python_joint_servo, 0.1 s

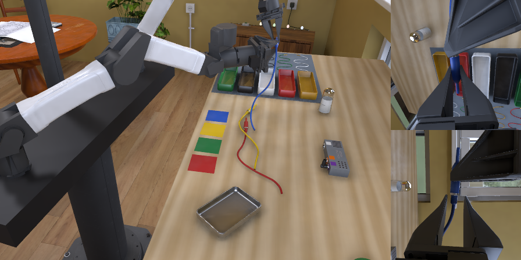R joints 52 72 43 -28 111 94, 549 291 224, 86 51 4, 1 -9 100, 25. L joints -9 34 56 71 88 86, 550 328 230, 33 2 -94, -94 -7 -34, 12. Camera 604 -698 541, -25 80 -55, 95 30 1
right.servo_j([0.906, 1.259, 0.754, -0.485, 1.937, 1.636])
right.gripper.move(0.025)
left.servo_j([-0.158, 0.585, 0.986, 1.231, 1.535, 1.495])
left.gripper.move(0.012)

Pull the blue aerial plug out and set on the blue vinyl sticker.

right.servo_j([0.906, 1.260, 0.752, -0.476, 1.936, 1.635])
right.gripper.move(0.005)
left.servo_j([-0.158, 0.584, 0.985, 1.231, 1.536, 1.496])
left.gripper.move(0.002)
